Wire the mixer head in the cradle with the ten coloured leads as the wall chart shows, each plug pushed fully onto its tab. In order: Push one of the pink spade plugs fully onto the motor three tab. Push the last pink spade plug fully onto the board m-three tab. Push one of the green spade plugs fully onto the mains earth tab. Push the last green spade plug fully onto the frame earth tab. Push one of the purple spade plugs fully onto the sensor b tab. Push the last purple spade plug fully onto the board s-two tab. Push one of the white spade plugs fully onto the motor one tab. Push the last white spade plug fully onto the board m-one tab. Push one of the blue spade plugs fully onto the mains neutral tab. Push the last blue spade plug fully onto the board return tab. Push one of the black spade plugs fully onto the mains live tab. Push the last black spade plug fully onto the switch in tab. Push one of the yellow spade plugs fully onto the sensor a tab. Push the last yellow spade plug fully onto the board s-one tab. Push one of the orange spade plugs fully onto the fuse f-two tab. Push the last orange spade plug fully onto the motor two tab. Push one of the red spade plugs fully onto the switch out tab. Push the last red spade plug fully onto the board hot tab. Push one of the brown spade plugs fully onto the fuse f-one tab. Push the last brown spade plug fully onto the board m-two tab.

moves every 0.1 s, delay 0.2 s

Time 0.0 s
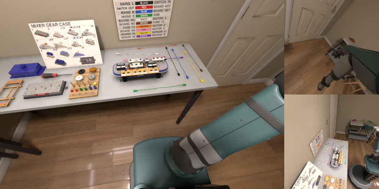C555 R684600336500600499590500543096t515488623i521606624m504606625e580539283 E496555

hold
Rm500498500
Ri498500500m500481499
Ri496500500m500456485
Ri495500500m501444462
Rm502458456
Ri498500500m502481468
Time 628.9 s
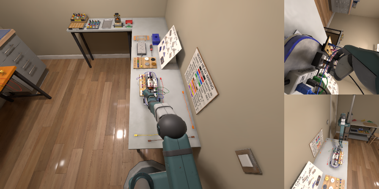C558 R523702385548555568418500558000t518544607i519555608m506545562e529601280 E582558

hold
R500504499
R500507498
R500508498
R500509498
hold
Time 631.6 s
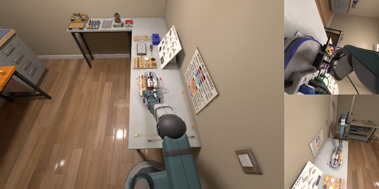C558 R523703384548554569418500557000t517545606i519555608m506545562e529601280 E582558

R501506501
R501506501
hold
hold
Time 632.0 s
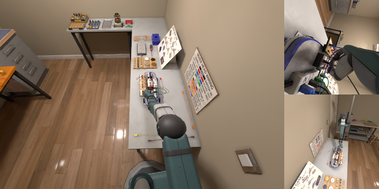C558 R523703385548554569418500557000t517545606i519555608m506545562e529602280 E582558

R501508500
R501510500
R502511500
R502513500
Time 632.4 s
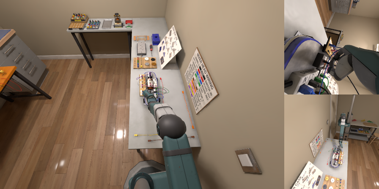C558 R523703385548554569418500557000t517545606i519555608m506545562e529602280 E582558

R502515500
R502516500
hold
hold
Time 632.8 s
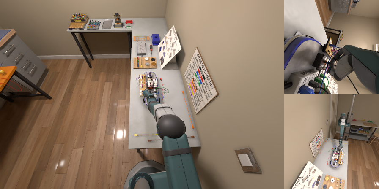C558 R523703386548554569418499557000t517545606i519555608m506545562e529603281 E582558

hold
R502515499
R502517499
R502518499
R502517499
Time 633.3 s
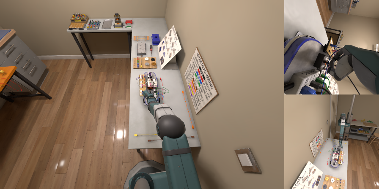C558 R523704386548554569418499557000t517545606i519555608m506545562e529604281 E582558

R502511499
R501505499
R501501500
R500498500
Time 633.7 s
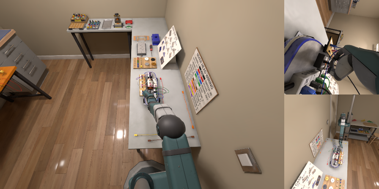C558 R522704385548555569418499557000t517545606i519555608m506545562e529603280 E582558

R500497500
hold
R501499500
R501500499
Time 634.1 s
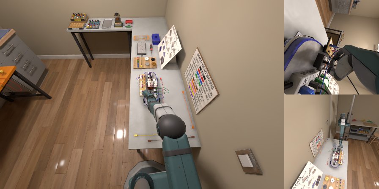C558 R523703384548555568418500557000t518545607i519555608m506545562e529601279 E582558

R500500499
R500500500t505523480i505478482
Rt504520484i504481486m500500498
Rt503517488i503484489m500501498
Rt503515490i503486491
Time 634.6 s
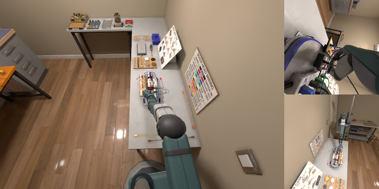C558 R523703385548555568418500557000t518544607i519555608m506545562e529602280 E582558

Rt502509493i502491494m500499502
Rt500496497i500500497m500498508
Rt500488500i499507499m500498509
Rt499486501i498508499m500499510
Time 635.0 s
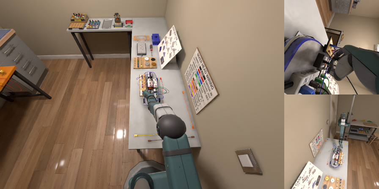C558 R523703385548555569418500557000t518544607i520555609m506545562e529602280 E582558

Ri498509501m500500507
Rt499495500i498506501
Rt500499499
R500500499t500501499i499502500
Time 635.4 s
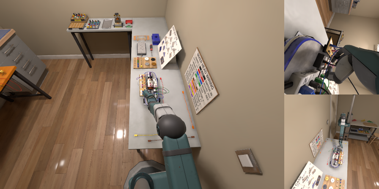C558 R523703385548555568418500557010t517530607i517565608m506544574e529602280 E582558

R497497494500499500500i499500500
R493492489
R491484487499499502500i500498500
R491476486497501504500i500497499
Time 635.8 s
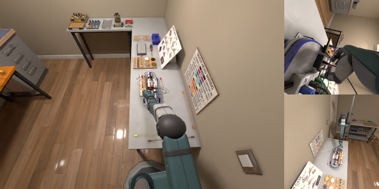C558 R521702382547555569418500557010t518531606i517566608m506544574e528599279 E582558

R493467490493505510500
R496461495490510516500
R500462500489513520500i500499500
R502467502489515521500
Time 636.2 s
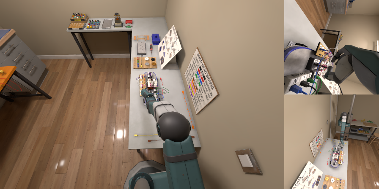C558 R518689378543567561422494562008t518531606i518564607m506544574e528584275 E582558

R503475503490515520500
R503480504492515519500
R503483504494514517500
R503485504495513515500
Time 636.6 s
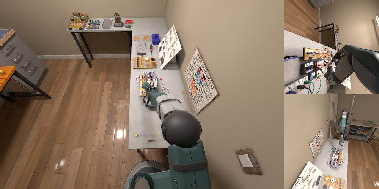C558 R518679378533584543438485577008t517531606i518563608m506544574e529577272 E582558

R503488503495511513500
R503489503496510511500
R503491503496508509500
R502492502497507507500
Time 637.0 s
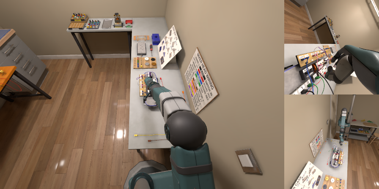C558 R519673379520593530460480589008t517531606i518563608m506544574e531574271 E582558

R501494501498505506500
R501496500499504504500
R501498500499502502500
hold
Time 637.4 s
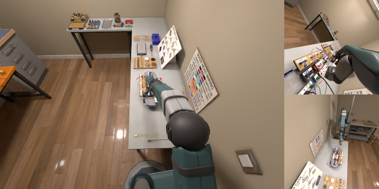C558 R519671380514596526469480593008t517531606i518563608m506544574e532573270 E582558

hold
hold
R497502490499501502500t500504500i500496500
R495504480498503504500t501506498i501494498m500500499
R492506468498504506500t500503500i500497500m500499500
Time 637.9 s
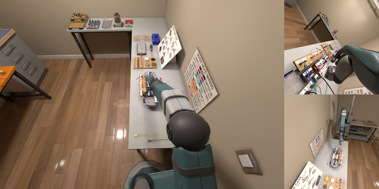C558 R520671380513596525470480593008t517531606i518563608m506544574e532573270 E582558

R489508459496505507500t501508496i502492496m500500499
R488509452495505508500t500499501i500500501m500500501
R487510448494506509500t500505497i501493497m500500499
R486511446494506509500t499496502i499504502m500500501
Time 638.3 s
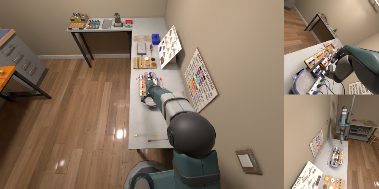C558 R516673367507598521476481595000t518536605i519558607m507543574e531566266 E582558

R486511447494506509500
R486511447494506509500
R486512447494506508500
R486512447493505508500
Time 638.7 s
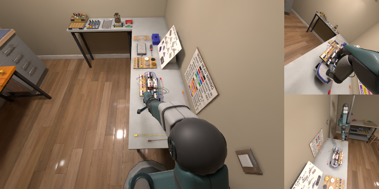C558 R510678342494599512489487598001t517535606i518558607m507544574e528556258 E582558

R486514448493505507500
R486521451494504507500
R487530455495503506500
R489539464496502504500
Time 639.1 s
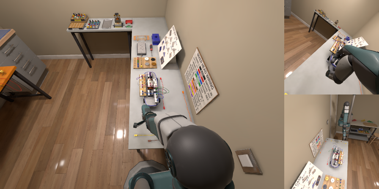C558 R504683322484599505496494600002t517535606i518559607m507544574e526553255 E582558

R492546474497500503500
R495547483
R496543489
R497536492500499500500
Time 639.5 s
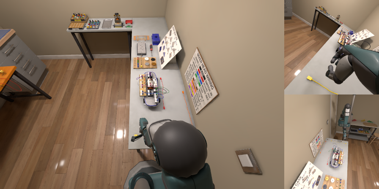C558 R500699306478598500500500600002t517534606i518559607m507544574e520562261 E582558

R498529494
R499522496
R500515497500500500500
R500507498
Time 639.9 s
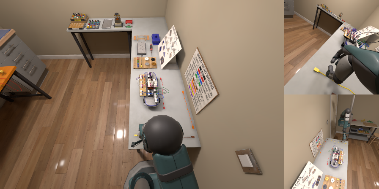C558 R499715302477597500498500600002t517534606i518559607m507544574e516576269 E582558

hold
hold
R499506500
R497514499
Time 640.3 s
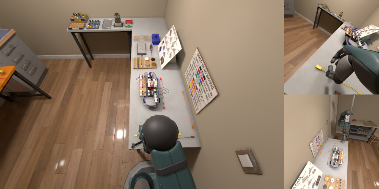C558 R498719301477597500498500600002t517534606i518559607m507544574e515580271 E582558

R495521498500500501500
R495524498
R497522498
R498519499
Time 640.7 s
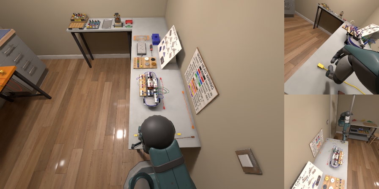C558 R497724301477597499498500600002t517534606i518559607m507544574e514585272 E582558

R499515499
R499510500
R498505500500500500500
R497502500
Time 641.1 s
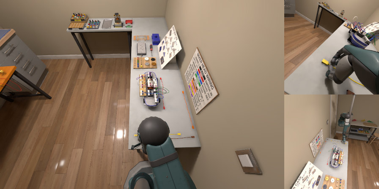C558 R496733301476597499498500600002t517534606i518559607m507544574e512594274 E582558

R497500500500500501500
R497500500
Rt501500501
hold
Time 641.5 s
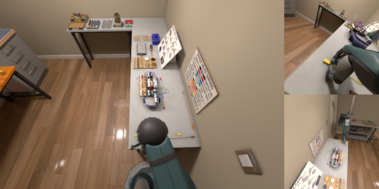C558 R495734301476597499498500600002t517535606i518559607m507544574e512595274 E582558

R501501499
R502501499t500504501i500496501
hold
R501501500t499503500i500495500
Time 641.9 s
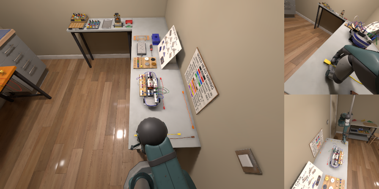C558 R495734301475597499498500600001t518535606i518559607m507544574e511595274 E582558

Rt500503497i501496497
Rt501513491i503486491m500500497
Rt503522484i505479484
Rt502519487i504483488m500500497
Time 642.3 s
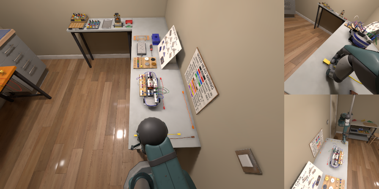C558 R495734301475597499498500600000t518539605i519554607m507544574e512595274 E582558

Rt502515491i503486491m500500497
Rt501511494i502489494m500500497
Ri502490495m500500497
R500500500t501511494m500500497
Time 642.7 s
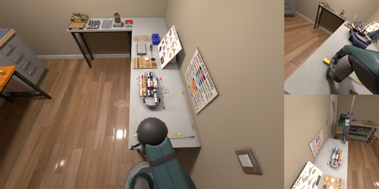C558 R495734301475597499498500600000t518541605i519553606m507544570e512596274 E582558

Ri502489494m500500497
R500499500m500500497
R500494500t501512493m500500497
R500487500m500500497
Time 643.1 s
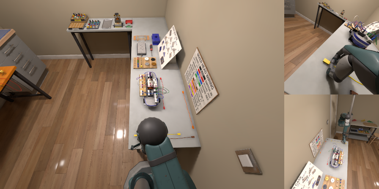C558 R495734301475597499498500600000t518540605i519553607m507544566e512595274 E582558

R501479499500500500500i502489493m500501498
R503475499
R504474500500501500500
R504476500i502488493
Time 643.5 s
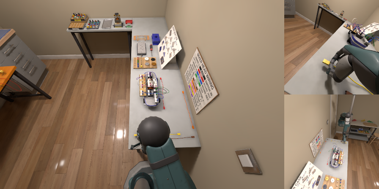C558 R495727301475597499498500600000t519540606i520553607m507544563e512590273 E582558

R504480500500501500500
R503483500500501500500
R503487500
R502491500
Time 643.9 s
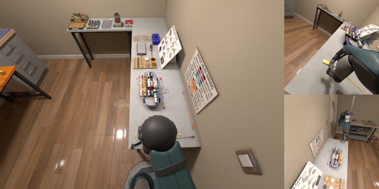C558 R497718301475597500500500600000t518540606i519553607m507545563e514580270 E582558

R501495500t501513492
hold
hold
hold
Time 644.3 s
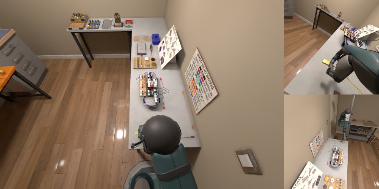C558 R498714301476597500500500600000t518540606i519553607m507545563e516576269 E582558

R502490500500501500500
R504479500
R507467500500502500500
R509458500500502500500
R510450500500502500500
